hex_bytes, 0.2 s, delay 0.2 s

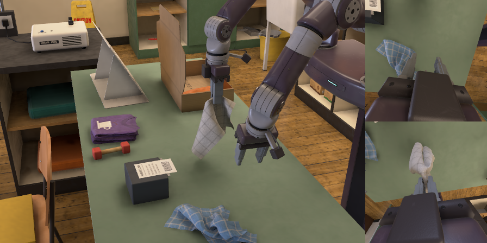R 101 583 1263, 0 100 1, -25 -1 97, 12. L 171 641 1007, -9 93 36, 97 1 23, 49. Base. Camera 815, 0 47 89, 100 1 0

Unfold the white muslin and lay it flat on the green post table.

7927FE8C6800800800E6C8008008008008008007A9800800800
